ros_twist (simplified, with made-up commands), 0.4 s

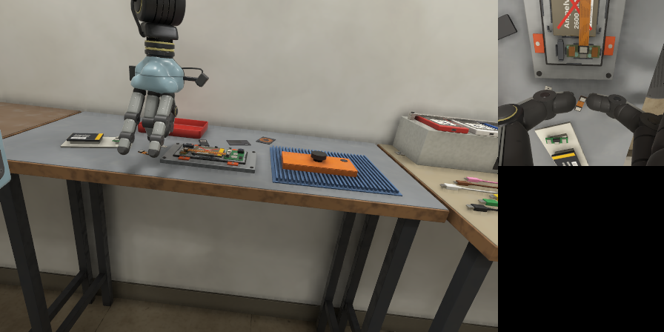R 547 -230 43, -1 0 -100, -96 26 1, 12, tips 0 -19 157, 30 122 159, 0 17 160, -30 119 162. Camera -128 -285 254, 90 -21 -37, -19 -98 10

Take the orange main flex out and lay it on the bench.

twist: {linear: {x: -0.032, y: -0.114, z: -0.028}, angular: {x: 0.00, y: 0.00, z: 0.04}}
gripper: {position: 0.013}
thumb: {thumb_x: 0.000, thumb_y: 0.000, thumb_z: 0.000}
index: {index_x: 0.000, index_y: 0.003, index_z: -0.004}
middle: {middle_x: 0.000, middle_y: 0.000, middle_z: 0.000}
ring: {ring_x: 0.000, ring_y: 0.007, ring_z: -0.006}
